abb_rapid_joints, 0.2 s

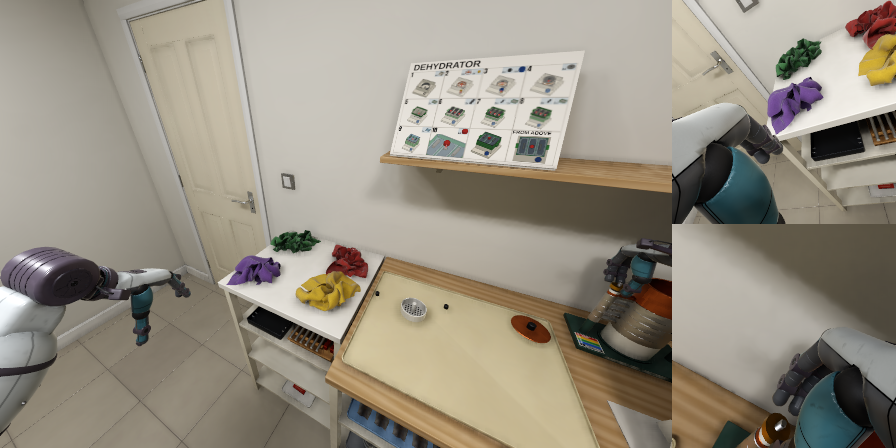R joints 63 52 -26 65 48 -69 10, 823 -663 224, 3 -1 -100, 96 -26 3, 36, tips 17 27 153, 33 84 154, 9 84 154. L joints -9 46 43 131 53 -91 15, 418 551 212, 0 0 -100, -98 -18 0, 119, tips 21 14 152, 30 -130 154, 6 -130 154. Torso joints 556. Base. Camera 133 22 685, 86 22 -47, 25 -97 0
T_ROB_R: MoveAbsJ [62.6,52.3,-26.1,64.8,48.4,-69.3,9.9], vmax, fine, tool0;
T_ROB_R: g_MoveTo 36.2;
T_ROB_R: Set_thumb [17.5,27.4,153.2];
T_ROB_R: Set_index [33.2,83.8,154.4];
T_ROB_R: Set_middle [8.9,84.1,154.2];
T_ROB_L: MoveAbsJ [-9.4,45.9,42.8,131.2,52.8,-91.1,14.7], vmax, fine, tool0;
T_ROB_L: g_MoveTo 119.0;
T_ROB_L: Set_thumb [21.4,13.5,151.9];
T_ROB_L: Set_index [29.9,-129.6,153.6];
T_ROB_L: Set_middle [5.8,-130.1,154.5];
Set_torso [555.8];
Set_base [0.0,0.0,0.0];

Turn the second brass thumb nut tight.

T_ROB_R: MoveAbsJ [61.6,52.2,-26.2,67.8,47.5,-70.0,12.6], vmax, fine, tool0;
T_ROB_R: g_MoveTo 31.4;
T_ROB_R: Set_thumb [21.6,32.1,153.2];
T_ROB_R: Set_index [33.4,83.5,154.0];
T_ROB_R: Set_middle [9.5,84.1,154.2];
T_ROB_L: MoveAbsJ [-9.3,46.0,42.7,131.1,52.8,-91.1,14.7], vmax, fine, tool0;
